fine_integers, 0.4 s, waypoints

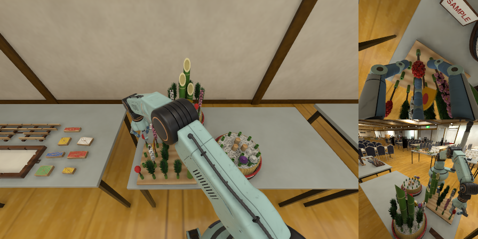R 560 333 155, -1 -1 -100, -10 -100 1, 44, tips 0 -30 146, 26 15 146, -26 15 146. Base. Camera 49 198 817, 67 -11 -73, -16 -99 0
55978,33342,15465,31243,-1497,-218,4406,0,-3002,14624,2566,1521,14636,-2607,1534,14615,0,0,0

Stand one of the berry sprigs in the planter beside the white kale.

55978,33342,15065,31255,-1498,-190,3157,0,-2349,14622,1933,1092,14636,-2210,1272,14615,-25,36,-2
